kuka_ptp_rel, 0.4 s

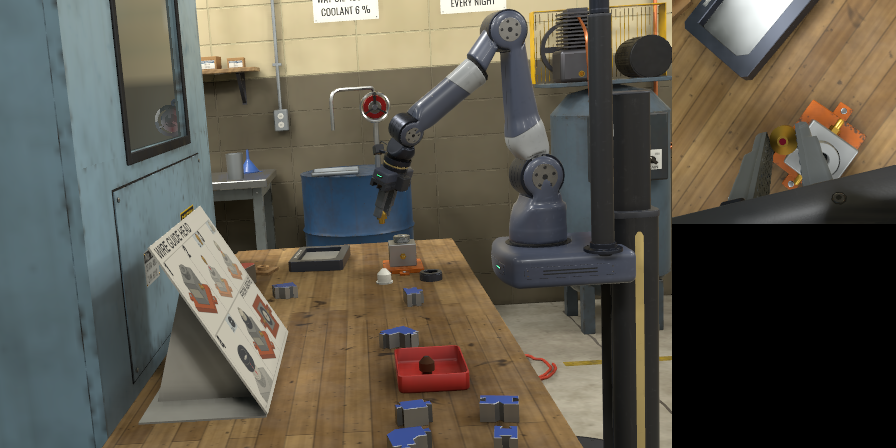R joints -9 16 110 -26 41 -114, 452 -1 151, 31 -24 -92, -63 -78 -1, 24. Torso joints 515. Base. Camera 504 2135 476, 3 -99 -16, -100 -2 -7

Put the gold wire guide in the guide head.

PTP_REL {A1 -3.05, A2 -2.13, A3 7.21, A4 -4.17, A5 -2.38, A6 9.79}
GRIP(0.0)
